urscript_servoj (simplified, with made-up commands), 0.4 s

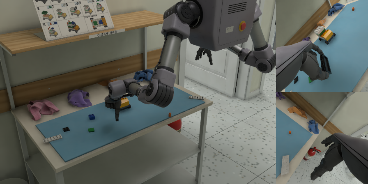R joints -26 19 140 9 -75 15, 330 -310 237, 0 0 -100, 100 0 0, 96, tips 15 -12 123, 26 105 124, 5 106 125, -16 106 122, -40 102 103. L joints -32 36 114 36 -41 -10, 320 380 106, 1 1 -100, -93 36 -1, 36, tips 12 -12 124, 24 -82 126, 5 -44 69, -11 -40 61, -27 -38 56. Torso joints 603. Base. Camera -889 1138 935, 72 -54 -44, -61 -80 -1
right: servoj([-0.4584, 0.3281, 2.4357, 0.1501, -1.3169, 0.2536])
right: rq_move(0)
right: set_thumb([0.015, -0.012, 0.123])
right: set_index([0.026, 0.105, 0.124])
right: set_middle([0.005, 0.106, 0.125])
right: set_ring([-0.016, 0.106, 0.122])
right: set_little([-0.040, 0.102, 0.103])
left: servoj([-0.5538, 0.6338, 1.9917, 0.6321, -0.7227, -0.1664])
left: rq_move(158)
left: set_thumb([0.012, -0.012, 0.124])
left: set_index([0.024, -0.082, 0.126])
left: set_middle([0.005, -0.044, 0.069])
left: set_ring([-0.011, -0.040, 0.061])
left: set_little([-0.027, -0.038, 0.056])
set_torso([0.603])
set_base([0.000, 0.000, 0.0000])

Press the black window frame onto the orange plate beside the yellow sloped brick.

left: servoj([-0.3323, 0.6108, 2.0202, 0.8703, -1.0261, -0.5053])
left: rq_move(198)
left: set_thumb([0.019, -0.041, 0.118])
left: set_index([0.021, -0.052, 0.119])
left: set_middle([0.005, -0.044, 0.064])
left: set_ring([-0.011, -0.041, 0.057])
left: set_little([-0.027, -0.039, 0.053])
